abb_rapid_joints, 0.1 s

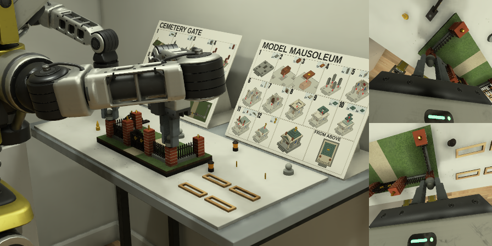R joints 100 49 -100 121 -85 85 -111, 369 -173 92, 0 0 -100, 2 -100 0, 24. L joints 110 35 -111 117 101 -75 109, 369 108 92, 0 0 -100, 52 -85 0, 24. Torso joints 398. Base. Camera -445 -1271 618, 58 74 -33, 78 -63 -3
T_ROB_R: MoveAbsJ [100.4,49.5,-100.3,120.9,-85.3,84.8,-110.6], vmax, fine, tool0;
T_ROB_R: g_MoveTo 23.7;
T_ROB_L: MoveAbsJ [109.9,34.8,-110.7,117.3,100.6,-75.0,109.5], vmax, fine, tool0;
T_ROB_L: g_MoveTo 24.3;
Set_torso [397.9];
Set_base [0.0,0.0,0.0];

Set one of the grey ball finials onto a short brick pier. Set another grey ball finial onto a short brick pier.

T_ROB_R: MoveAbsJ [101.6,49.4,-101.8,120.8,-84.9,83.8,-81.2], vmax, fine, tool0;
T_ROB_R: g_MoveTo 0.0;
T_ROB_L: MoveAbsJ [108.0,35.3,-108.6,117.3,99.4,-76.4,80.9], vmax, fine, tool0;
T_ROB_L: g_MoveTo 0.0;
Set_base [-0.1,0.0,0.0];
